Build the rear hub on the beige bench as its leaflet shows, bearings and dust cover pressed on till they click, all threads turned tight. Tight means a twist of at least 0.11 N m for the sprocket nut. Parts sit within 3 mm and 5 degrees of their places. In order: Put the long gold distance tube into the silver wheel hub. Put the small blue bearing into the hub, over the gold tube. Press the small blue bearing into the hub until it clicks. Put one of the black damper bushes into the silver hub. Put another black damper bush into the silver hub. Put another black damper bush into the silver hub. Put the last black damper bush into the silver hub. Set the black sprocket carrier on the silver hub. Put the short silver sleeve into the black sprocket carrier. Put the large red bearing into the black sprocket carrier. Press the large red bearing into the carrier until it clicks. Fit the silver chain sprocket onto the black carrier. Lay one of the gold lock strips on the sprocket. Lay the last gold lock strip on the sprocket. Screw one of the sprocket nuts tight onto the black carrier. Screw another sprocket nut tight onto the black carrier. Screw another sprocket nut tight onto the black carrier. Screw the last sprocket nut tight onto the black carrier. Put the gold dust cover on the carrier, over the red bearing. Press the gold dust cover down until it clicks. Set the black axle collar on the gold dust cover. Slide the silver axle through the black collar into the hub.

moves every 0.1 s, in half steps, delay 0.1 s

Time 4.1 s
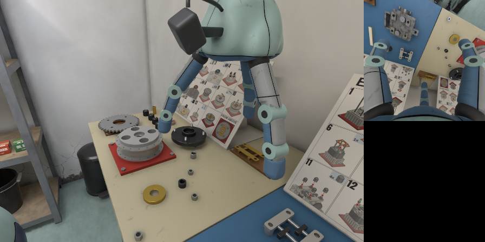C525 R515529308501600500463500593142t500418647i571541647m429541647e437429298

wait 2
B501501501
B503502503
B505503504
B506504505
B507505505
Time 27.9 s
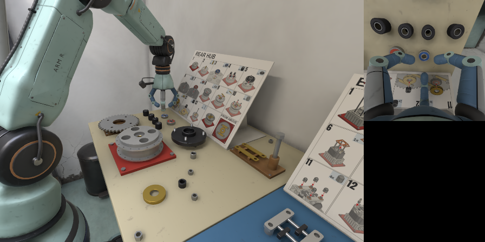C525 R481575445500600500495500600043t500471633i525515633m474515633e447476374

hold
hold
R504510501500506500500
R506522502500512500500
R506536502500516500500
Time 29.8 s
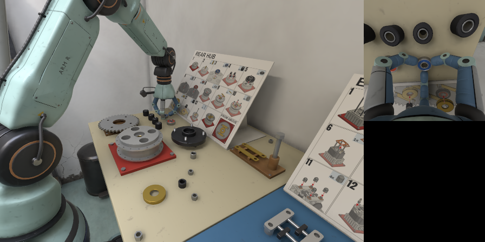C525 R482585446500600500508500600029t500478633i519511633m480511633e450479378

Rt500500499i498498499m501500500
Rt500503498i494496497m503498498
Rt500505498i492496497m505497497
Rt500504498
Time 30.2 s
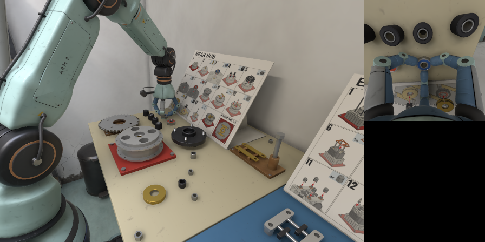C525 R482585446500600500508500600027t500478632i518510633m482510633e450479378

Ri495497497m504498497
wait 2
R501488498m504498498
R500472494
R494458471
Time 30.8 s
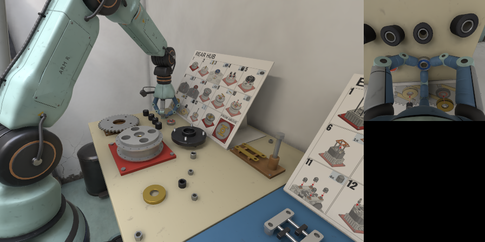C525 R482583445500600500508500600026t500478632i518510632m482510632e449478377

R489450443
R486452419
R482460408i494497497m505498498
R482468402t500504498i493497496m506497497
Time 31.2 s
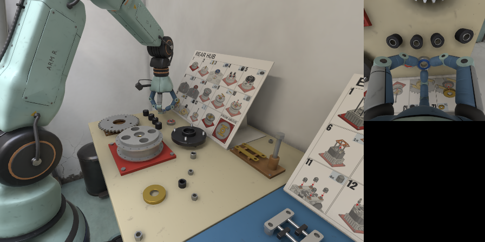C525 R479573432500600501508499600026t500478632i518510632m482510632e442470362

R482470399t500505498i493496496
R481472396
R480472398t500505497
R480474401
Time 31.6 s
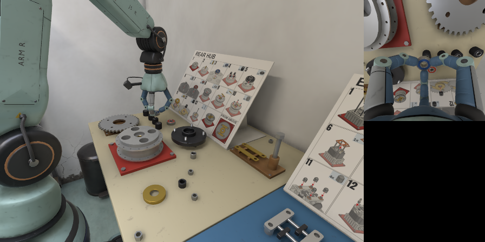C525 R475567410500600501508499600026t500478632i518510633m482510632e432464344

R482476399
R483482401
R482490408
R485502423
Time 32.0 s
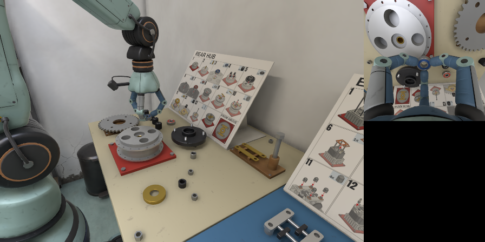C525 R471563389500600501508499600026t500478632i518510633m482510632e417462329

R489512443
R495516466
R497516485t500504498i493497496m505497497
R500510494t500503498i494497497m504497498
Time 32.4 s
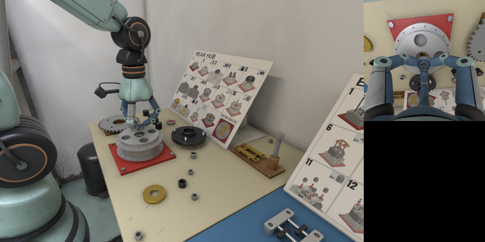C525 R469565378500600500508500600026t500478632i518510633m482510632e412463327

Rm504498498
R500500500i495497497
hold
hold
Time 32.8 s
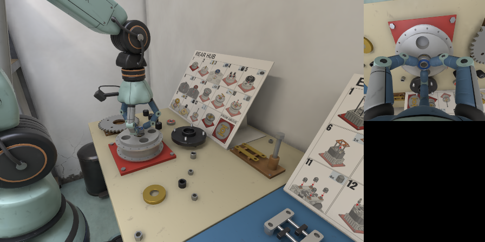C525 R469566378500600500508500600026t500478632i517510633m482510632e412462327

R500502500
R500504500
R502508501
R502510501
R500510500
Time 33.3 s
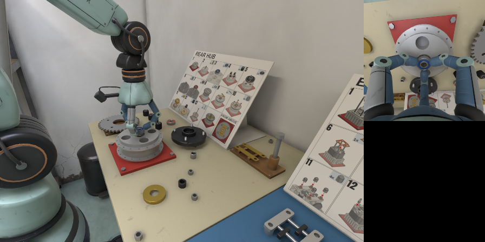C525 R469568378500600500508500600026t500478632i517510633m482510632e413462328

R500508500
R500506500
R500506500
R500508500
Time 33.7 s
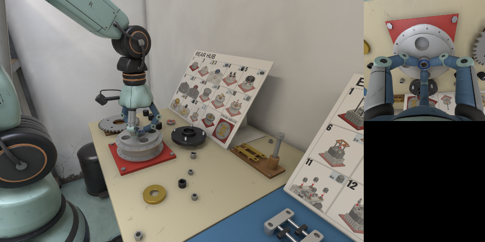C525 R469569378500600500508500600026t500478632i517510633m482510632e414462328

R500508500
R500506500
hold
hold
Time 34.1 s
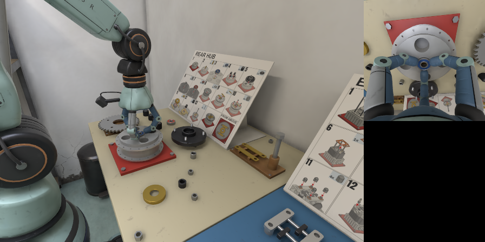C525 R469571378500600500508500600026t500478632i518510632m482510632e414462329

Rt500502499i497499499m502499499
Rt500499500i499500500m501500500
Rt500498500i502501500m498501500
Rt500495500i504502500m496502500
Rt500496500
Rm496502500
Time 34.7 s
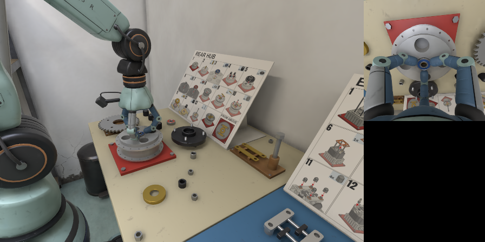C525 R469571378500600500508500600031t500475632i519511632m480511632e414462329

Ri503502500
Ri503502501m498502501
R500500500m498501501
R500496500
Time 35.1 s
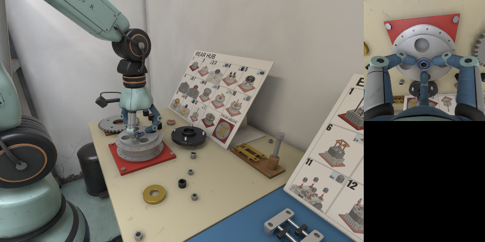C525 R469571378500600500508500600036t500473632i522513632m478513632e414462329

R500494500
R500492500
R500494500m501500500
hold
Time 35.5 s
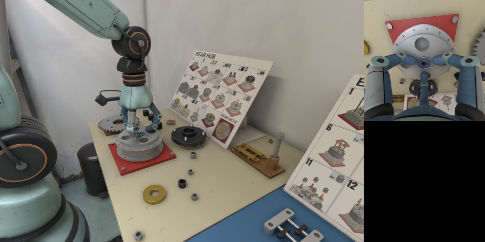C525 R469569378500600500508500600038t500473632i523513633m477513633e413462328

hold
Rt500506500i495497500m505497500
Rt500512500i489494500m510494500
Rt500506501i494497500m505497500
Rt500504498i493496496m507496496
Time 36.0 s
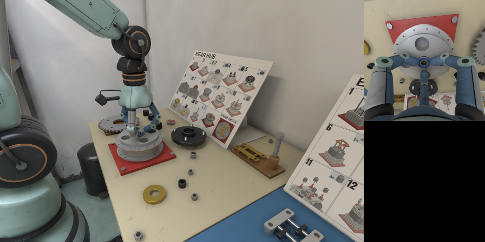C525 R469569378500600500508500600021t500482632i516509633m484509633e413462328

Rt500501500i497498499m503498500
Rt500502500
Rt500502501i499499502
Rt500504498i494496497m506497496
Rt500511493i486492489m515492489
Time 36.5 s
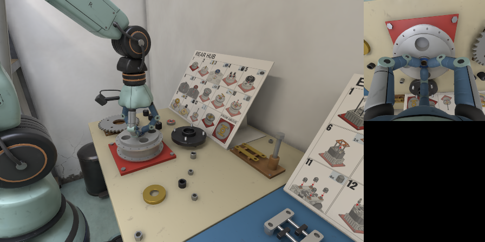C525 R469569378500600500508500600014t500484632i513507632m487507633e413462328

Rt500502499i497498498m504498498
Rt500497503i505503504m495503504
hold
hold
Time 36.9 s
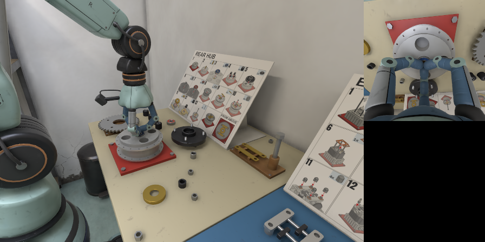C525 R469569378500600500508500600007t500487631i510505631m491505631e413462328

R500504500
R500508500
R500508500
R500510500
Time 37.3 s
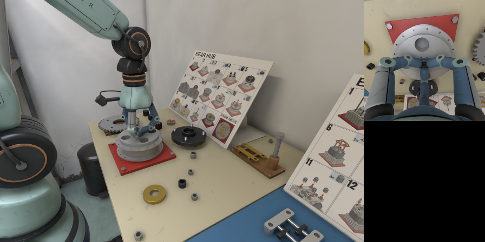C525 R469570378500600500508500600013t500485632i512507632m488507632e414462329

R500514500
R500516500t500500501
R500520500
R502500501t500501500i499499500m501499500
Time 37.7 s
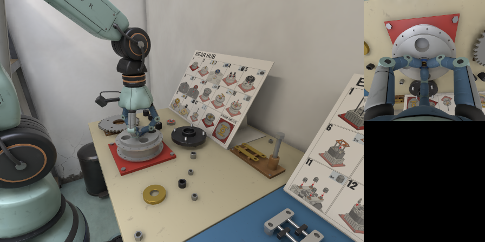C525 R469570378500600500508500600013t500485631i512507631m488507631e414462329

Rt500503499i496498498m504497498
R500502500t500505497i492496495m507495495
Rt500505497i493496495m507496495
Rt500504498i495497497m505498497
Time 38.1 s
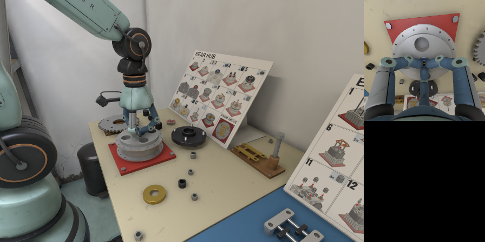C525 R469570378500600500508500600003t500489630i507504629m492504629e414462329

Ri497498499m503499499
R500498500t500495503i505504504m495504504
R500494500i506504504
R500490500m495504504
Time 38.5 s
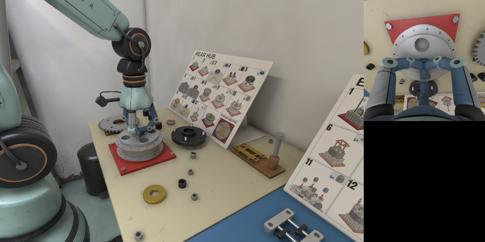C525 R469570378500600500508500600008t500487631i510506631m490505631e414462329

R500488500
R500486500t500499501
R500488500
hold
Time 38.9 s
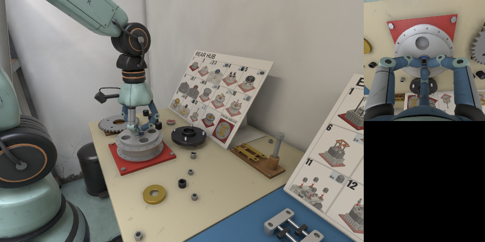C525 R469567378500600500508500600013t500485633i512507632m488507633e412462327

hold
R500488500t500498500i502501500m497501500
R502476504500496500500t500488500i511506500m489506500
R506474524500488500500
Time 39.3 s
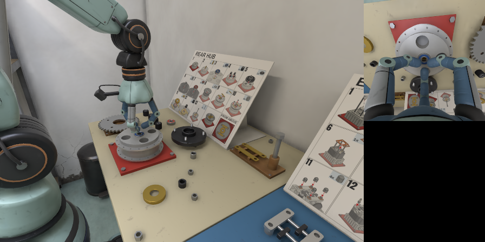C525 R469564378500600500507500600020t500482633i515509632m485509633e412463327

R509478548500478500500t500492500
R516492573500466500500
R519508588502458501500
R519520594502454501500
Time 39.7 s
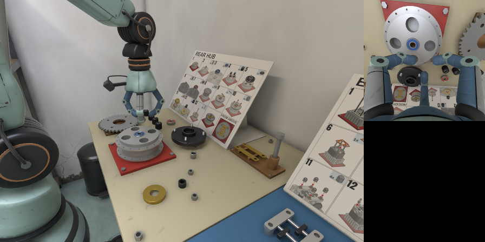C525 R472562392500600500484500599037t500473633i523513632m477513633e422462333

R519524594502454501500
R519526588503458500500
R518528580503462500500
R513528564503470500500
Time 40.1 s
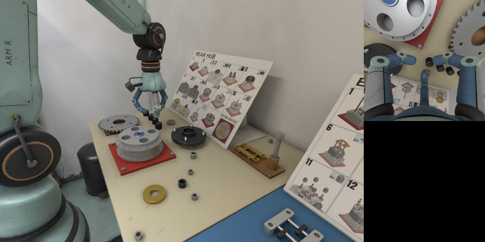C525 R476568411499600500454500589037t500474633i523513632m477513633e435465348

R511526549501480498500
R508520528
R504516514
hold
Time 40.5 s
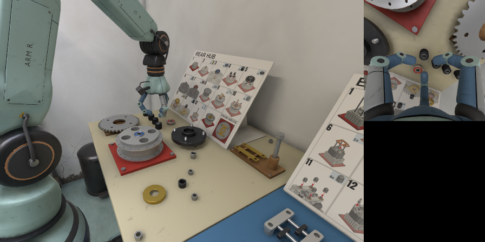C525 R478572418500600500446500584037t500474633i523513632m477513633e439467354

R500504500
hold
R500500500
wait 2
R500512500
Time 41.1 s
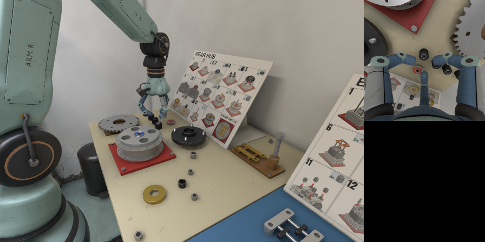C525 R478573419500600500446500584037t500474633i523513632m477513633e439467355

R503526500
R503538500
R502544501
R500536500
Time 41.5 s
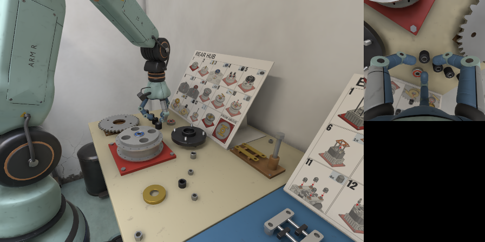C525 R478579419500600500446500584037t500474633i523513632m477513633e441468358

R500522500
R498510499
hold
hold
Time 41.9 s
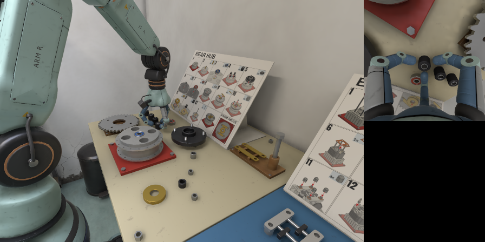C525 R478583419500600500446500584037t500474633i523513632m477513633e442469359

hold
Rt500507500i496498500m504497500
hold
Ri496498500m505498500
Rt500503500i496498500m505498500
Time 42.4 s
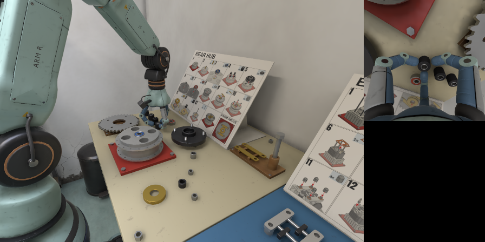C525 R478583419500600500446500584028t500480633i520512632m481511633e442469359

Rt500502500i496498500m505498500
Rt500503500i496498500m504497500
Rt500499499i499499499m502499499
Rt500502497i496497497m505497496
R500502500t500505496i492496495m508495494
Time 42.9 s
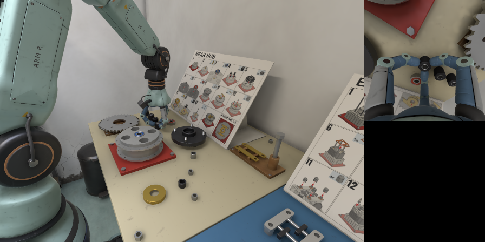C525 R478583419500600500446500584023t500481633i518510633m484510633e442469359

Ri491496495m509495494
Rm508496495
hold
hold
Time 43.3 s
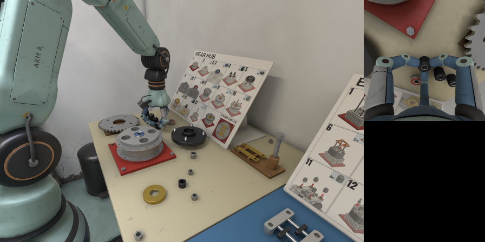C525 R478583419500600500446500584021t500481632i516509632m485509632e442469359

R500484500i493496495
R500464497
R493438486
R487420470
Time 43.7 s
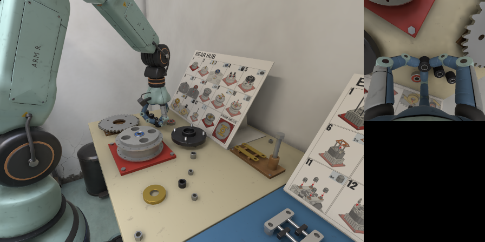C525 R478578418500600500446500584021t500481632i516509631m485509632e439467355

R476426442
R466444420
R459462406
R458478405499500502500
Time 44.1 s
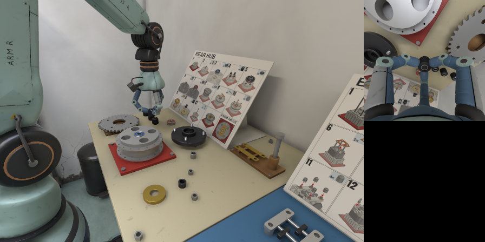C525 R472564405501600501446500584021t500481632i516509631m485509632e427463337

R461492416
R471502433
R483508459
R491512479
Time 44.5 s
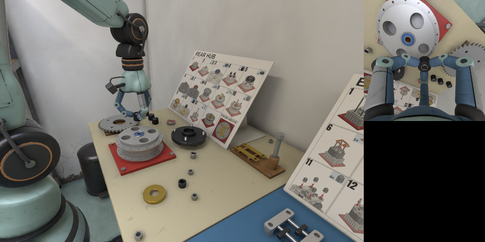C525 R465562388500600501446499584021t500481632i516509631m485509632e417463325

R497510492
hold
hold
hold
